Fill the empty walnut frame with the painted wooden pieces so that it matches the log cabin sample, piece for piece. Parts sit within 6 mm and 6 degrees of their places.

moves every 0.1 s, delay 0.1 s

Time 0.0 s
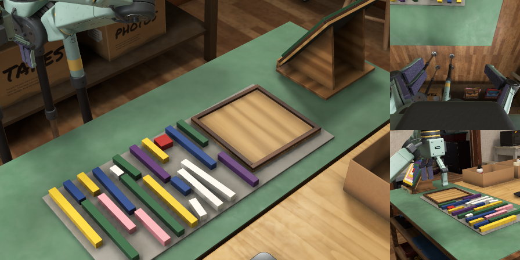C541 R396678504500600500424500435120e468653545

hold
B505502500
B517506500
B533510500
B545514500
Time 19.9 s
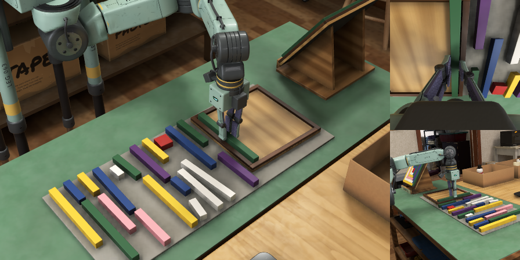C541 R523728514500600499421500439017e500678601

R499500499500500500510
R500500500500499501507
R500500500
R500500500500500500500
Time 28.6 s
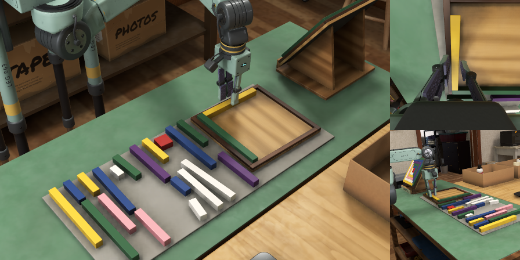C541 R526725548500600500561500421024e482668627

R491494486500515500500e505499493
R489496482500519500500e507500491
R488498481500520500500e509503490
R488499481500520500500e509503490
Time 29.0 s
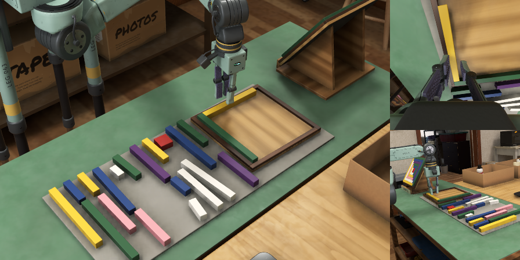C541 R523722543500600500545500411024e484667624

R488500481500520500500e509503490
R488500481500520500500e509503489
R488500482500520501500e509503489
R488500482500520501500e509503488
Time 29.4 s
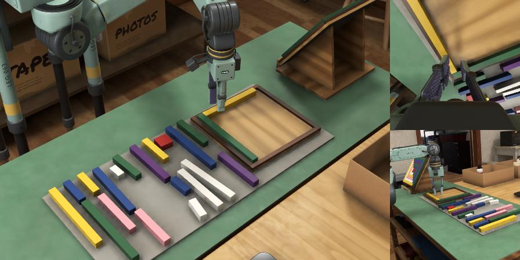C541 R518722535500600500517500402024e488668620

R488500481499520500500e508503489
R488500481499520500500
R487500481500520500500
R488500482500520500500
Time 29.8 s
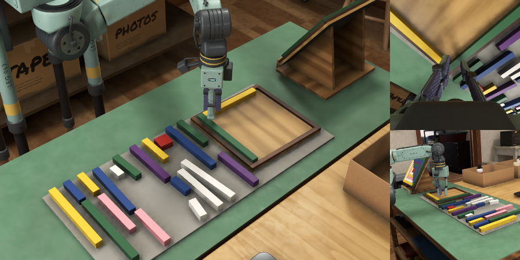C541 R513722527500600500488500401024e491669615

R488500482500520500500
R488500481500520500500
R488500481500520500500e508501484
R488500481500520500500e508501483
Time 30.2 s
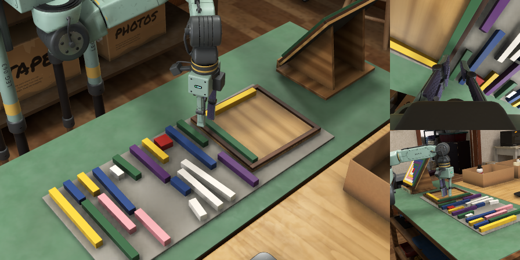C541 R508721520500600500460500408024e495671609

R487502481500520500500e508502484
R488504481500520500500e508505484
R490507484500517500500e507506486
R491508486500515500500e506506488
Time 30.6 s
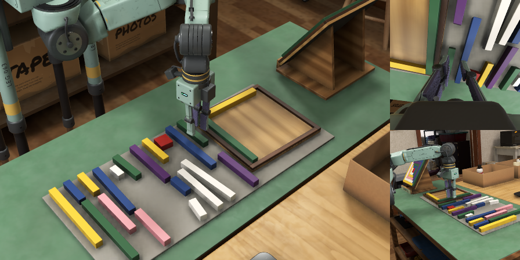C541 R503722512500600500436500423024e499672602

R493508490499511500500
R495506494499507501500
R498503497500503500500
R500501499500501500500
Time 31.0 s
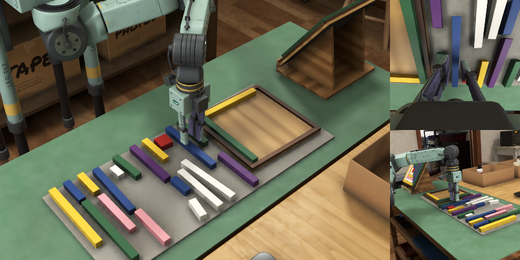C541 R499725508500600500424500435024e500674598

R500500500
hold
hold
hold
R501504500
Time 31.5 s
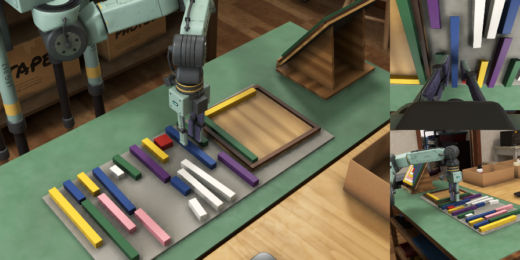C541 R499726507500600500423500436024e501675597

R501508500
R500510500
R500509501
R500507501
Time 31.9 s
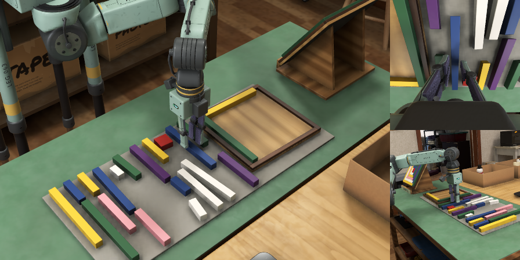C541 R500728507500600500423500436024e501676598

R500503500
hold
R500499500500500500488
R500500500
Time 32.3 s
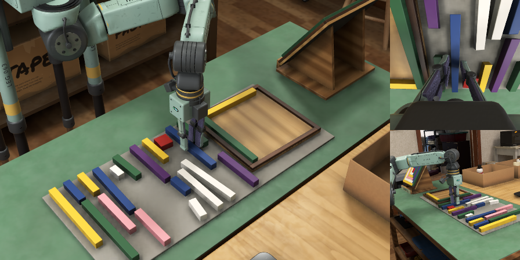C541 R500730508500600500423500436024e501677598

hold
hold
hold
R500500500500500500494
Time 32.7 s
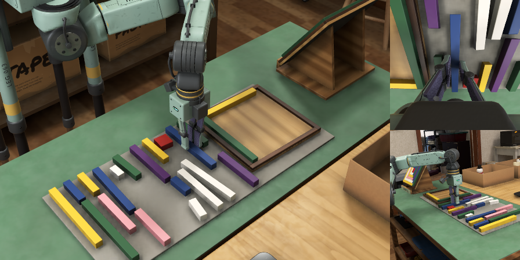C541 R500730508500600500423500436017e501677598

R500498500
R500489500
R501479500
R507477502499500501500e497489502
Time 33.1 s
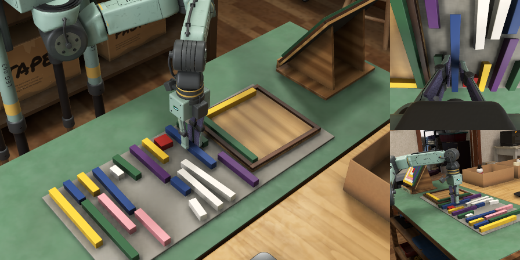C541 R500728508500600500423500436017e501676598

R515481505498500503500
R527487510496501505500
R536492513494501507500
R542498515493501508500e498517513
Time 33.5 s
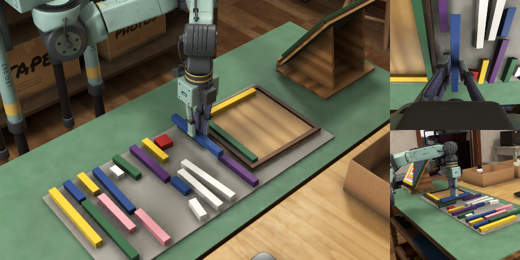C541 R505720509496600497423495436017e500675600

R542500515493501508500e499516509
R537503513494502507500e500514505
R531504511495501506500e501511501
R522504508497501504500
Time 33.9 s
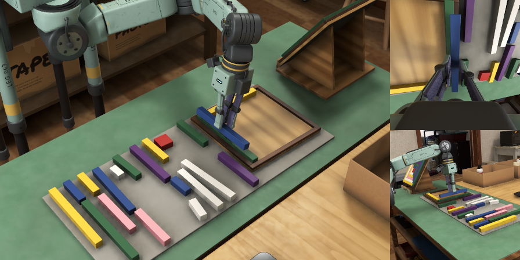C541 R522720515484598487423480439017e499682604

R514502505498500502500
R506501502
hold
hold
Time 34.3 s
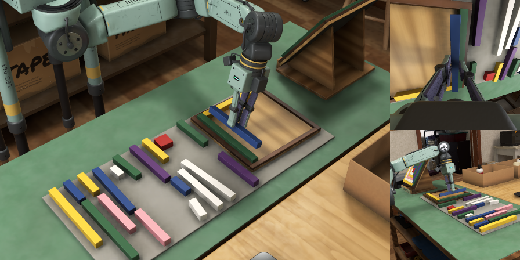C541 R529721518479597484424474440017e500684604

R500500500
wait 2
R500506500
R500512500500501500500
R500514500
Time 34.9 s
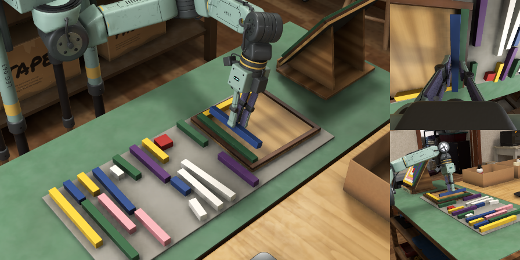C541 R529722518480597484424474440017e500685604

R500512500
R499509501
R498505502
R498502502
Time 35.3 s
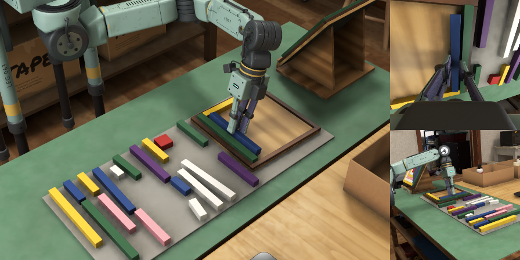C541 R528727518480597484424474441017e499688605

R499500501499500500510
R500500500500500500507
R500500500500500500500
R500500500
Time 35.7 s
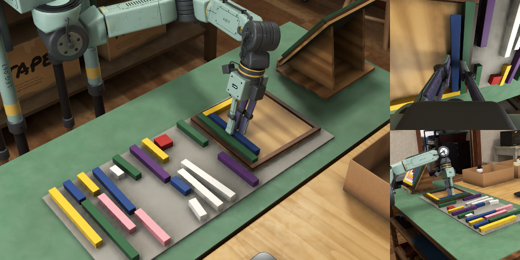C541 R528727518480597484424474441024e499688606

R499500500
R496500497
R493500495
R494500495
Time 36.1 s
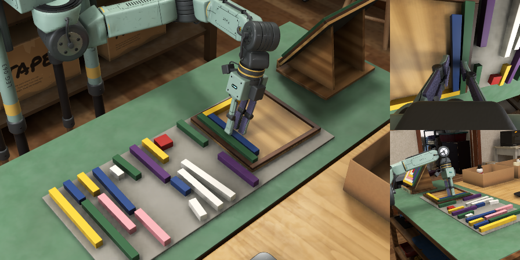C541 R528727518480597484424474441024e499689606

hold
R501500500
R503498502e499496502
R505492504e499491501
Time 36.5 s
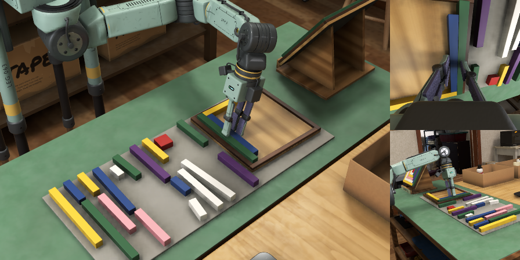C541 R526727517480597484424474441024e499689605

R506485503
R501486492501500499500
R494491478502500498500
R489496464503499496500
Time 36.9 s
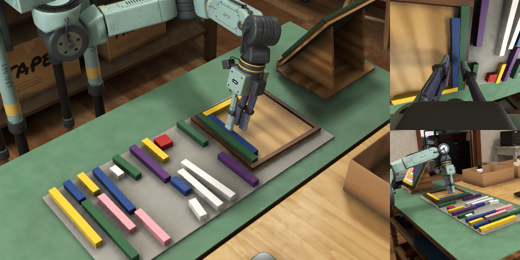C541 R528723517480597484424475441024e500685604

R487498457504499495500
R486499453504499495500e509484461
R486499452504499495500
R486499453504499494500
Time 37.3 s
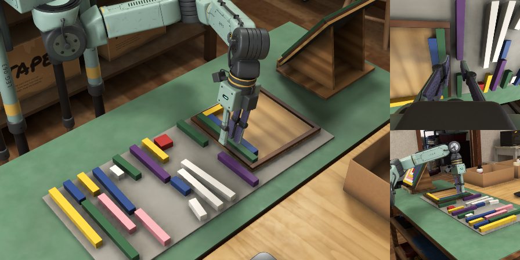C541 R523722500486598489423482439024e503680590

R486500453504499494500
R485502452504499495500
R486505454503499495500e499493453
R487507457503499495500e496492456
